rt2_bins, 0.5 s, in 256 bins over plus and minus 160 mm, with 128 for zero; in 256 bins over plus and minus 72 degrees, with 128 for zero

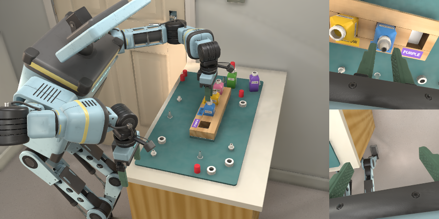R 385 -314 181, 0 0 -100, 0 -100 0, 110. L 547 185 145, 0 0 -100, -7 -100 0, 26. Base. Camera 775 -1111 1074, -25 76 -60, 96 27 -6

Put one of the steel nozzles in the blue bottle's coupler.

0 128 128 128 128 128 128 0 56 127 126 128 128 128 194 128 128 128
